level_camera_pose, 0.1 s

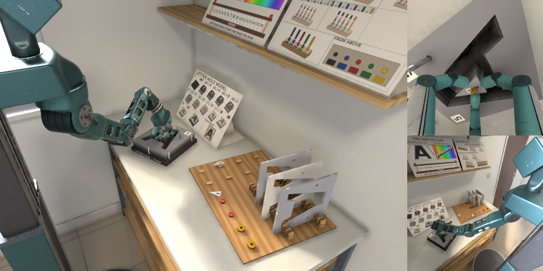R -198 810 1213, 0 100 5, -100 0 8, 24, tips 0 -21 136, 17 10 136, -18 10 136. Base. Camera 1713, 0 55 83, 100 -1 0
R450702553500600505400500508024t500500500i500500500m500500500 B500500500

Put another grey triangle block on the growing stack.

R450703553500600505400500508010t500509494i493493495m509490492
